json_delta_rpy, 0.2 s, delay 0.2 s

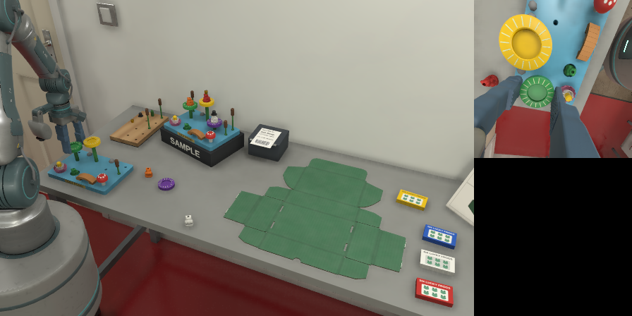R 390 207 81, -9 -1 -100, -100 -2 9, 53. Base. Camera -438 -874 901, 73 37 -57, 45 -89 -1

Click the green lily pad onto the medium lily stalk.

{"arm": {"position": {"x": 0.2, "y": 0.0, "z": -1.9}, "grip": 0.49}}
